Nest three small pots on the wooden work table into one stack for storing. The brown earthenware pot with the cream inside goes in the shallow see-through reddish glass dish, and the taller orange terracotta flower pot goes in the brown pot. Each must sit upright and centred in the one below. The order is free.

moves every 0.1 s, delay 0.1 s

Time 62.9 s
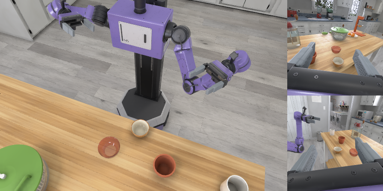C553 R433634438569507428432475431094e369670547 L554650374413507451451505587094e570719428

hold
R500502500 L500502500
R500509500e500509500 L500509500e500509500
R500518500e500518500 L500518500e500518500
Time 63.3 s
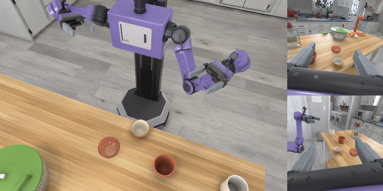C553 R433634438569507428432475431094e369670547 L554650374413507451451505587094e570719428

R500528500e500527501 L500528500e500527501
R500534500e501532502 L500534500e499532503
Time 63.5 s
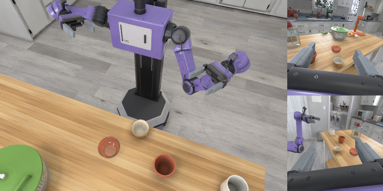C553 R433637439569507428432475431094e369672547 L554652374413507451451505587094e570721429

R500534500e501532502 L500534500e499532503
R500532500e501531501 L500532500e499531502
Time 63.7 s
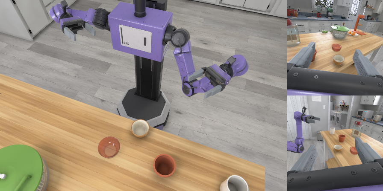C553 R433642438569507428432475431094e369677547 L554657374413507451451505587094e570726429

R500529500e500529500 L500528500e500529500
R500526500e499527499 L500526500e501527498
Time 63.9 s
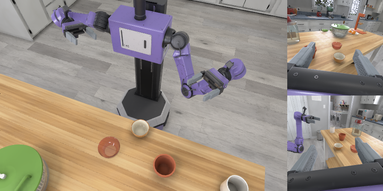C553 R433647439569507428432475431094e369682548 L554663374413507451451505587094e570731430

R500519500e499523498 L500519500e502522495
hold
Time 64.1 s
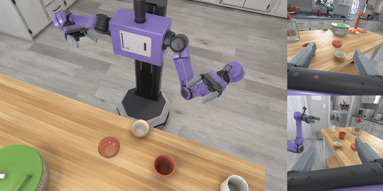C553 R433652439569507428432475431094e369687548 L554667374413507451451505587094e570736430

hold
hold
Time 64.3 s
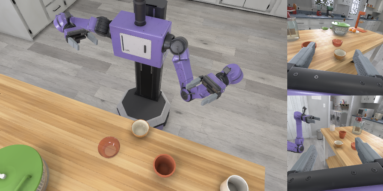C553 R433654438569507428432475431094e369690547 L554669374413507451451505587094e570739429

hold
R506505490503502500500
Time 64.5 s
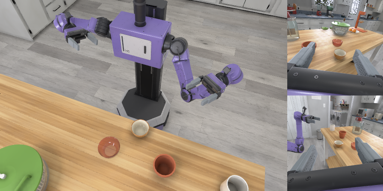C553 R433654439569507428432475431094e369690547 L554670374413507451451505587094e570739428

R513509478506503499500
R522515462510505499500
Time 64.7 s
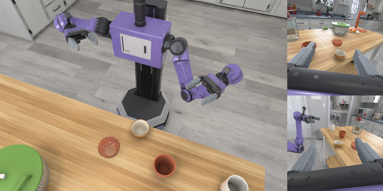C553 R433654438569507428431475432094e369690547 L554670374413507451451505587094e570739428

R528518452512507499500
R532522445514509499500
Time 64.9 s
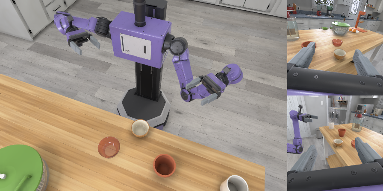C553 R436656433568510427430479432094e367685543 L554670374413507451451505587094e570739428

R534523442515509499500
R535525441515509498500
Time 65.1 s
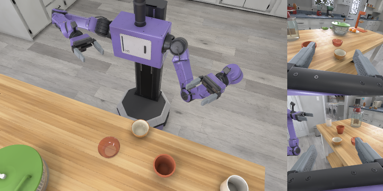C553 R442660423564517425426486434094e366676536 L554670374413507451451505587094e570739428

R535525440515509499500
R535527441515510499500
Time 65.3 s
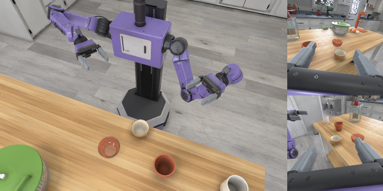C553 R448664413560523424423492437094e367665526 L554670374413507451451505587094e570739428

R534529441515510499500
R534531443515510499500
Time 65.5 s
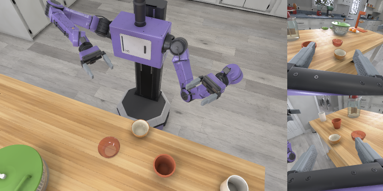C553 R454669404557530423420497440094e371654516 L554670374413507451451505587094e570739428

R533532443515509499500e552456437
R532532444514509499500e550474436
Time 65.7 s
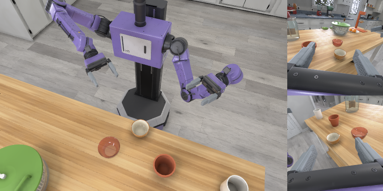C553 R458672397554534423418501443094e380642507 L554670374413507451451505587094e570739428

R532533444514509498500
R532535444514509498500
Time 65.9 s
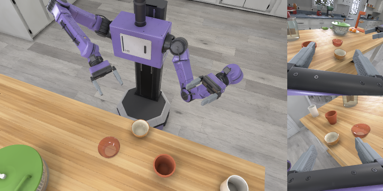C553 R463677388550540424415506447094e388637497 L554670374413507451451505587094e570739428

R532536445514509499500
R532536446514509499500
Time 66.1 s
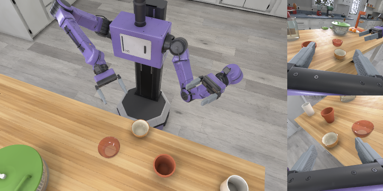C553 R470684377547547425412512453094e395637487 L554670374413507451451505587094e570739428

R531535449514509499500
R527531455512508499500
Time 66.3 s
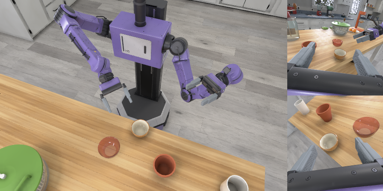C553 R475690369543553427410516459094e401639477 L554670374413507451451505587094e570739428

R523525464509506499500
R514516477506504499500
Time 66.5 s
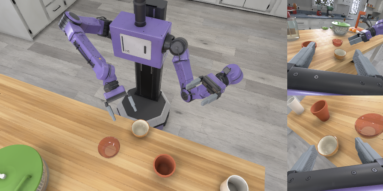C553 R480695362540558429409519464094e408644468 L554670374413507451451505587094e570739428

R507508488
hold
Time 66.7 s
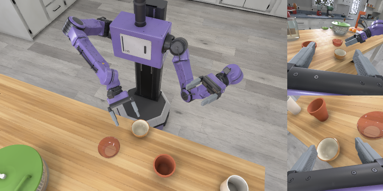C553 R482698358539560430408520466094e412647463 L554670374413507451451505587094e570739428

hold
hold
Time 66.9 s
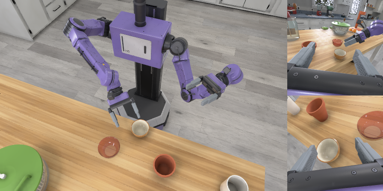C553 R482698357539561431408521467094e413648462 L554670374413507451451505587094e570739428

hold
R505507492500500500460
R508515485500500500460
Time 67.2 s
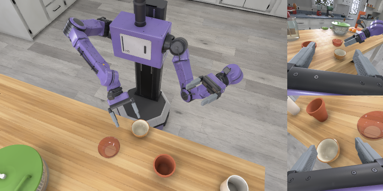C553 R482698357539560430408521467094e413648462 L554670374413507451451505587094e570739428

R511524481500500500460
R509529482500500500476
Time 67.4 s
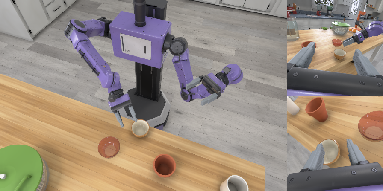C553 R484701355539561431408521467047e415650461 L554670374413507451451505587094e570739428

R506527488
R503523495
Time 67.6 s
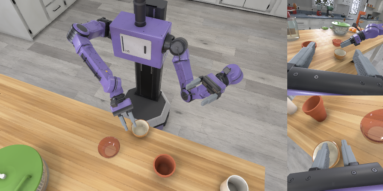C553 R486706352539561431408521467032e417653458 L554670374413507451451505587094e570739428

R501514499
R500507500
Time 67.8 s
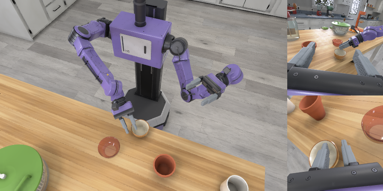C553 R486709351539561431408521467032e418656456 L554670374413507451451505587094e570739428

hold
hold
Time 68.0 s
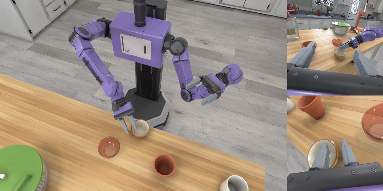C553 R486710351539561431408521467032e419656456 L554670374413507451451505587094e570739428

hold
R500500500500500500468
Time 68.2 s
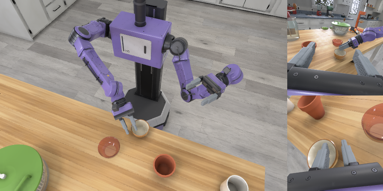C553 R486711351539561431408521467032e419656456 L554670374413507451451505587094e570739428

hold
hold
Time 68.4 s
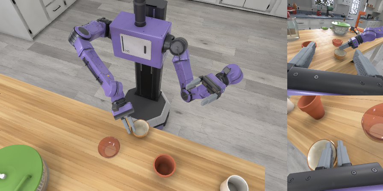C553 R486710351539561431408521467005e419656456 L554670374413507451451505587094e570739428

hold
hold
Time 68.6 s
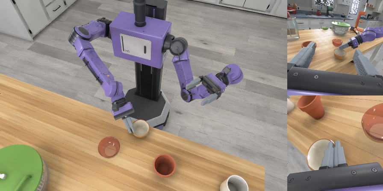C553 R486711351539561431408521467005e419656456 L554670374413507451451505587094e570739428

hold
R500491501
R499481500
R496466498500501500500
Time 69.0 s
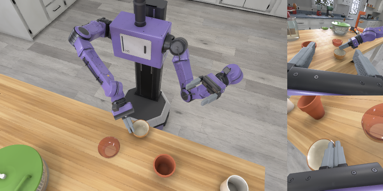C553 R486711351539561430408521467005e419656456 L554670374413507451451505587094e570739428

R490456495499503500500
R477454487499507500500e499487507
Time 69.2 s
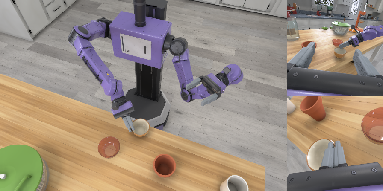C553 R486708351539561431408521467005e418655457 L554670374413507451451505587094e570739428

R463459480500511499500e500490505
R451469473500514499500
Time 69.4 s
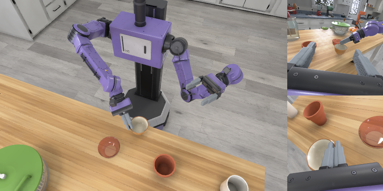C553 R484699350537561429407520469005e418653458 L554670374413507451451505587094e570739428

R445479470500515500500
R449486472500514500500
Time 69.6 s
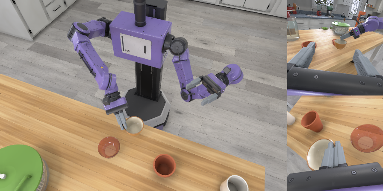C553 R477693345532561427405521476005e418652458 L554670374413507451451505587094e570739428

R458491477500512500500
R474494486
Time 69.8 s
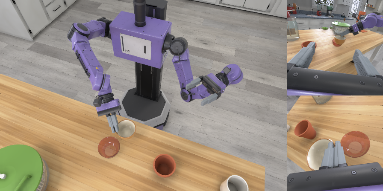C553 R470691342527561425404521482005e418653458 L554670374413507451451505587094e570739428

R487497493
hold
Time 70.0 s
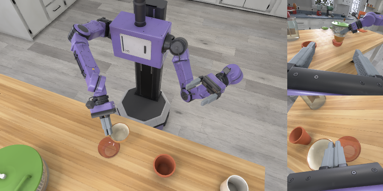C553 R462689337522561424403521489005e419654457 L554670374413507451451505587094e570739428

R499499500
hold
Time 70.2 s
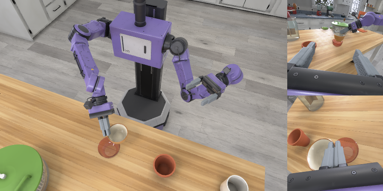C553 R461689337521561423403521490005e419654457 L554670374413507451451505587094e570739428

hold
R489503494500503500500
R478508489500507500500
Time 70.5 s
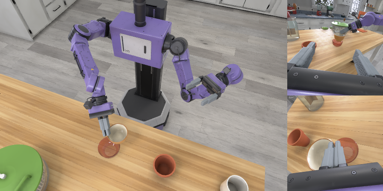C553 R461689337521561423403521490005e419654457 L554670374413507451451505587094e570739428

R468521484500509500500
R467532483500509500500
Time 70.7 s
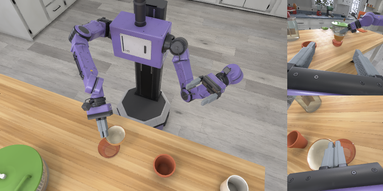C553 R459690335519561423402521492005e419655456 L554670374413507451451505587094e570739428

R474540487500507500500
R485540492
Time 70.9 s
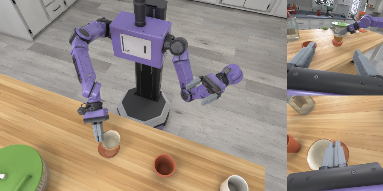C553 R452696332514561422402521498005e419658455 L554670374413507451451505587094e570739428

R494534497
R499525500
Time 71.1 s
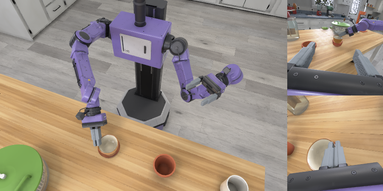C553 R450701330512561422402521501005e419661454 L554670374413507451451505587094e570739428

R500515501
hold
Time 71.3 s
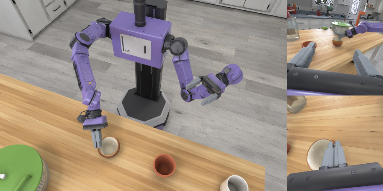C553 R450706330512561422402521501005e419663453 L554670374413507451451505587094e570739428

hold
hold
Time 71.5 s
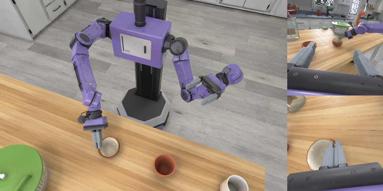C553 R450708330512561422402521501005e419663453 L554670374413507451451505587094e570739428

hold
R500500500500500500512
hold
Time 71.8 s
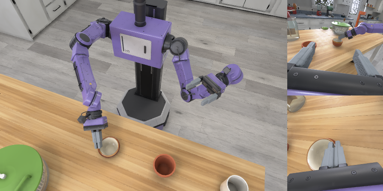C553 R450708330512561422402521501005e419663453 L554670374413507451451505587094e570739428

hold
hold
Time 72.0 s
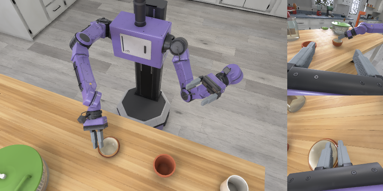C553 R450708330512561422402520501017e419663453 L554670374413507451451505587094e570739428

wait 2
R500491500
R499482502 L500500500
R494471511 L501502496502497499500
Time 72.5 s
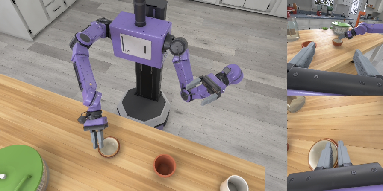C553 R450708330512561422402520501017e419663453 L554670374413507451451505587094e570739428

R487467524500499501508e480467521 L502504491504493497500
R478468540500497503500 L502507484507488495500
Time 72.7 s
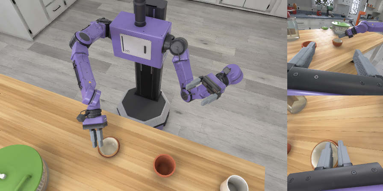C553 R450704331512561422402521501017e418661454 L554670374413507450451505587094e570739428

R472473553500496504526 L502509480509484494500
R468478562500495504500 L502511476511481493500
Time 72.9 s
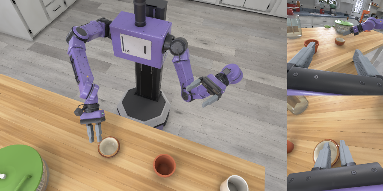C553 R448700334512561421402520501025e414655458 L554671372415509448448503585094e571739429

R466481565500495504525 L502512474511480493500
R466482565500494504500 L501513472512479493500
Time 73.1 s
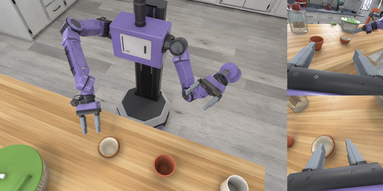C553 R442694345512561421401517498051e407648466 L555673368422517439438500579094e573739429

R469484561500495504500 L500513472511480493500
R478488545500496503500 L499510479508485495500e518495505
